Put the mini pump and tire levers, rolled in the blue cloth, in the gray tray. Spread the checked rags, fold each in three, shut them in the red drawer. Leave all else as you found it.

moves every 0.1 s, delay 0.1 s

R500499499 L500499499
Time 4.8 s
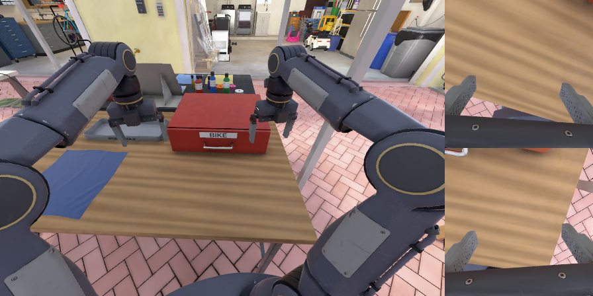C541 R540586356500600500598500521110e565540283 L442583349500600500598500521110e431544273 E488541

E510500
E534500
E569500
E602501
E625501
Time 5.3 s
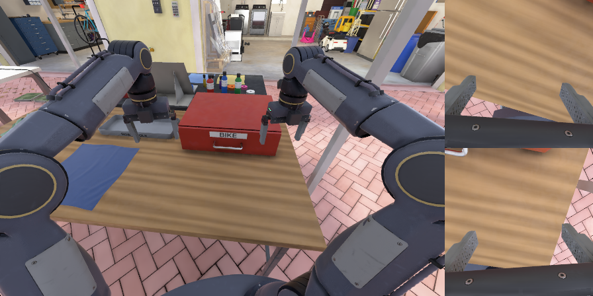C541 R554586351500600500599500510110e570540276 L455583354500600500599500510110e436544281 E494541

E632501
E620500
E592500
hold
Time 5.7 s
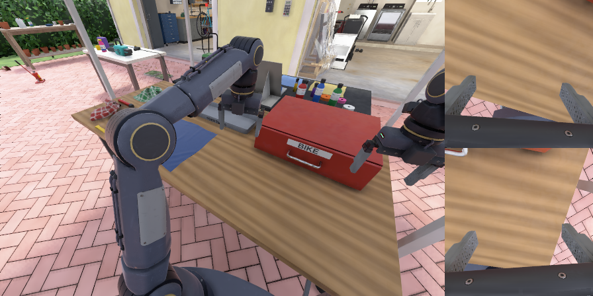C541 R608586309500600500591500460110e586540235 L524583360500600500591500460110e471544306 E523541

hold
hold
hold
hold
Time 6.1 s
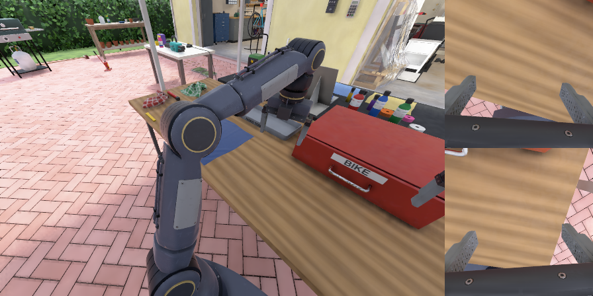C541 R622586287500600500582500443110e586540219 L548583354500600500582500443110e486544310 E534541

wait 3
B500503499
B501508499
B502515498
B503520497
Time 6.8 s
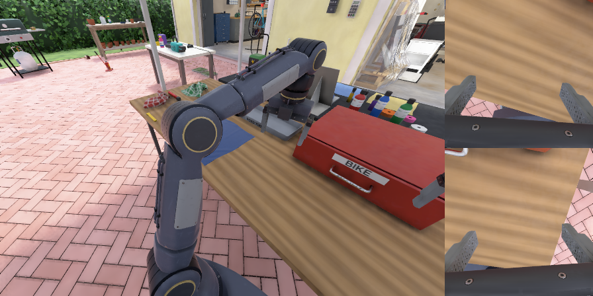C541 R622586287500600500582500443110e585540219 L549583354500600500582500443110e486544310 E534541

B503525495
B503530495
B504535494
B505539493
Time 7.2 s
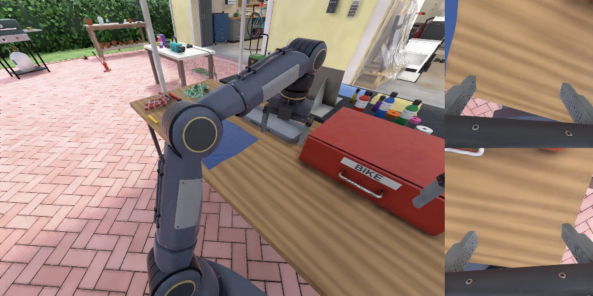C541 R622586287500600500582500443110e585540219 L549583354500600500582500443110e486544310 E534541

B506545492
B506549492
B506554491
B507556490
